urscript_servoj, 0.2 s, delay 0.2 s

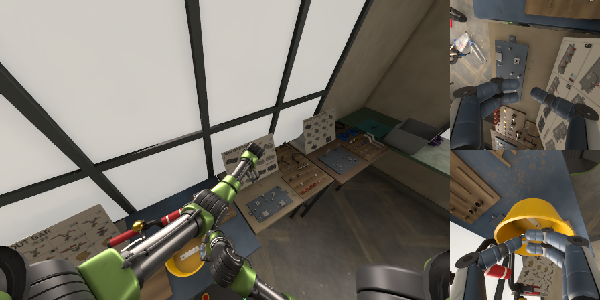R joints -62 -19 129 -33 -69 -106, 296 91 961, 13 44 -89, -99 5 -12, 4, tips 0 -13 130, 12 9 131, -12 9 131. L joints -33 49 45 -20 -81 -111, 637 -150 966, -21 -22 -95, 80 52 -29, 16, tips 0 17 130, 12 -16 131, -12 -16 131. Torso joints 693. Base. Camera 116 -1 1703, 72 1 -69, 1 -100 0
servoj([-1.0840, -0.3353, 2.2594, -0.5789, -1.1967, -1.8512]) # right
rq_move(246) # right
set_thumb([0.000, -0.013, 0.130]) # right
set_index([0.012, 0.009, 0.131]) # right
set_middle([-0.012, 0.009, 0.131]) # right
servoj([-0.5805, 0.8516, 0.7817, -0.3459, -1.4190, -1.9302]) # left
rq_move(223) # left
set_thumb([0.000, 0.017, 0.130]) # left
set_index([0.012, -0.016, 0.131]) # left
set_middle([-0.012, -0.016, 0.131]) # left
set_torso([0.693])
set_base([0.000, 0.000, 0.0000])

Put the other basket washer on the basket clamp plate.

servoj([-1.2123, -0.1571, 2.0483, -0.5300, -1.1067, -2.4093]) # right
rq_move(254) # right
set_thumb([0.000, -0.009, 0.127]) # right
set_index([0.012, 0.006, 0.129]) # right
set_middle([-0.012, 0.005, 0.129]) # right
set_base([0.000, 0.000, -0.0003])
